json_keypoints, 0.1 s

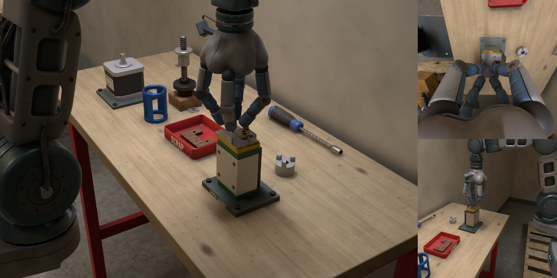R 583 24 991, 0 0 -100, 73 -69 0, 20, tips 0 -20 158, 19 0 157, 0 19 158, -19 0 158. Camera 147 -634 1396, 44 75 -50, 86 -51 -1
{"arm": {"points": [582.7, 24.4, 1111.1, 568.1, 37.6, 991.0, 597.1, 10.2, 991.1], "thumb": [0.0, -19.5, 157.5], "index": [19.2, 0.0, 157.1], "middle": [0.0, 19.3, 157.5], "ring": [-19.2, 0.0, 157.5]}}

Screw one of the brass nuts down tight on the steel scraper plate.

{"arm": {"points": [585.4, 23.5, 1114.1, 566.5, 29.6, 994.1, 604.8, 17.3, 994.2], "thumb": [0.0, -19.8, 157.6], "index": [19.5, 0.0, 157.3], "middle": [0.0, 19.7, 157.7], "ring": [-19.6, 0.0, 157.7]}}
